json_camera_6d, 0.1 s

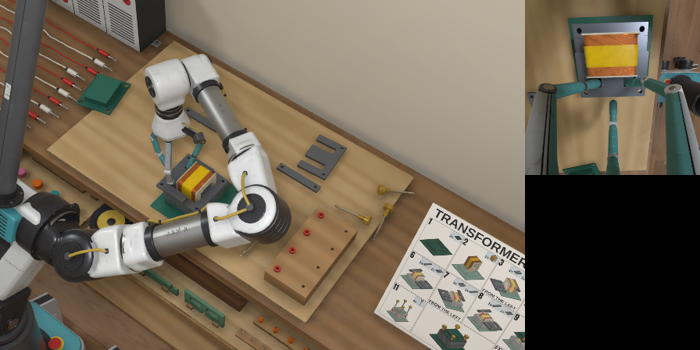R -205 -12 1816, -2 63 78, -92 29 -25, 45, tips 0 -31 198, 27 16 198, -20 13 198. Base. Camera 2343, 6 -59 -80
{"arm": {"position": [-0.205, -0.012, 1.816], "rotation": [0.387, 0.722, -0.574, -0.922, 0.293, -0.254], "gripper": 0.045, "thumb": [0.000, -0.031, 0.198], "index": [0.027, 0.016, 0.198], "middle": [-0.020, 0.013, 0.198]}, "base": [0.000, 0.000, 0.000]}

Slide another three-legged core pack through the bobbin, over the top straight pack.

{"arm": {"position": [-0.207, -0.022, 1.807], "rotation": [0.395, 0.727, -0.562, -0.918, 0.298, -0.260], "gripper": 0.061, "thumb": [0.000, -0.039, 0.199], "index": [0.034, 0.020, 0.199], "middle": [-0.034, 0.020, 0.199]}, "base": [0.000, 0.000, 0.000]}
